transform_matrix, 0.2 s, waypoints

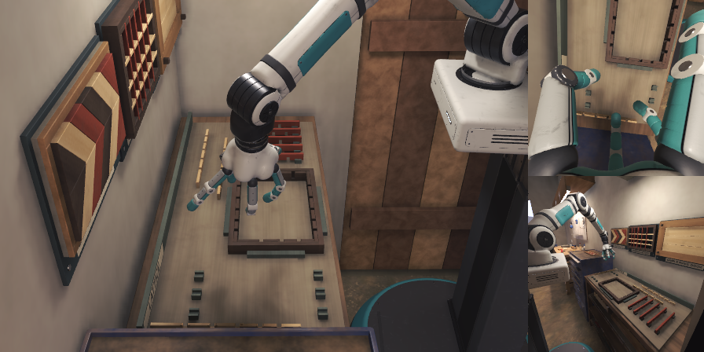R 582 333 244, 9 -28 -96, -73 63 -25, 68, tips 0 -50 147, 112 -37 129, 22 31 147, -22 31 147, -112 -37 129. Base. Camera 463 1218 881, 8 -83 -56, -100 -9 -1
matrix: -0.673 -0.734 0.089 0.582 -0.724 0.629 -0.282 0.333 0.151 -0.254 -0.955 0.244; gripper: 0.068; thumb: 0.000 -0.050 0.147; index: 0.112 -0.037 0.129; middle: 0.022 0.031 0.147; ring: -0.022 0.031 0.147; little: -0.112 -0.037 0.129
base: 0.000 0.000 0.000

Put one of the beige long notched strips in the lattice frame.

matrix: -0.783 -0.621 0.030 0.588 -0.618 0.773 -0.142 0.369 0.065 -0.130 -0.989 0.212; gripper: 0.048; thumb: 0.000 -0.039 0.147; index: 0.113 -0.037 0.130; middle: 0.015 0.021 0.147; ring: -0.015 0.021 0.147; little: -0.113 -0.037 0.130
